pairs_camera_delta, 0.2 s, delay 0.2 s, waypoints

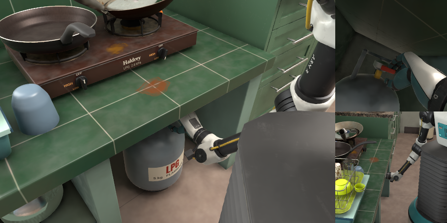R 6 35 963, -64 3 77, -21 -97 -14, 35, tips 15 24 124, 21 72 125, 4 76 127, -13 70 122, -27 72 109. Camera 1041, 2 -76 -64

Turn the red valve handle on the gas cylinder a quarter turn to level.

position x=+0 y=+9 z=+2 rotation rx=-2.7 ry=+0.9 rz=-1.3 grip=+7 thumb thumb_x=+0 thumb_y=-19 thumb_z=+0 index index_x=+0 index_y=+13 index_z=+0 middle middle_x=+0 middle_y=-16 middle_z=-8 ring ring_x=+0 ring_y=+14 ring_z=+0 little little_x=+0 little_y=+18 little_z=+0
